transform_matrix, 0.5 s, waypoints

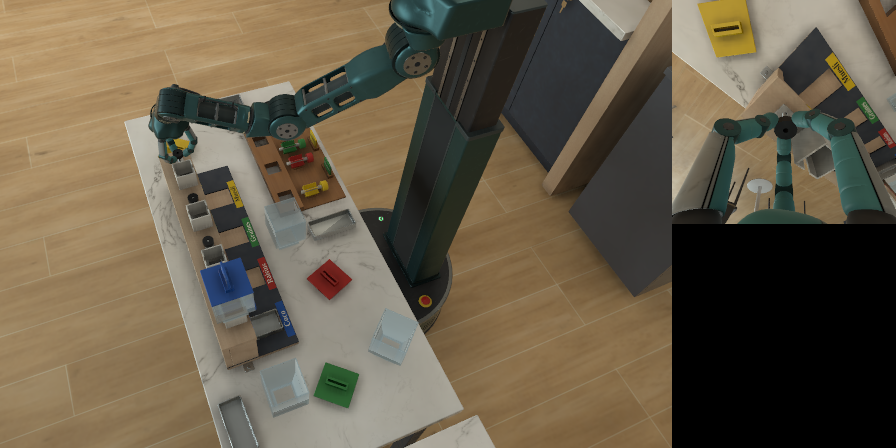R 617 -196 176, -2 2 -100, -28 96 2, 21, tips 0 -17 152, 17 10 152, -18 10 151. Base. Camera 667 850 1347, -26 -49 -83, -92 38 6
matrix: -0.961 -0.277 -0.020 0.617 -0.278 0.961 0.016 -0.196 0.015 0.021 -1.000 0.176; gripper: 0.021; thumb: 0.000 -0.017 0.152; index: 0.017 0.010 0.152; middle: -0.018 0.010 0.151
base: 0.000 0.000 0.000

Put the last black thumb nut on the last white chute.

matrix: -0.958 -0.286 -0.028 0.618 -0.286 0.958 0.019 -0.198 0.021 0.026 -0.999 0.170; gripper: 0.007; thumb: 0.000 -0.007 0.147; index: 0.004 0.002 0.145; middle: -0.006 0.003 0.146
